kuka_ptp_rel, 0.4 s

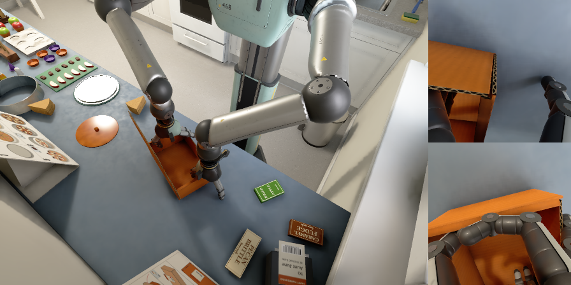R joints 85 9 -115 84 -71 2 15, 470 -59 917, -11 -11 -99, -87 49 5, 113, tips 0 -44 145, 23 -23 93, 0 87 140, -23 103 129. L joints 82 27 -117 88 -60 -7 49, 511 164 880, 1 2 -100, 21 98 2, 119, tips 0 69 145, 23 -68 147, 0 -67 147, -23 -67 147. Torso joints 879. Base. Camera 818 382 1672, -48 -32 -81, -59 81 3

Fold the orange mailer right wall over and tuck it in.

R: PTP_REL {A1 -0.57, A2 -0.29, A3 -0.30, A4 -0.95, A5 0.40, A6 -0.08, A7 -0.53}
R: GRIP(98.3)
R: SET_index({index_x 0.0, index_y 2.1, index_z 3.0})
R: SET_middle({middle_x 0.0, middle_y -4.6, middle_z 2.3})
L: PTP_REL {A1 -0.02, A2 -0.12, A3 0.00, A4 -0.36, A5 0.01, A6 0.22, A7 -0.20}
L: GRIP(103.9)
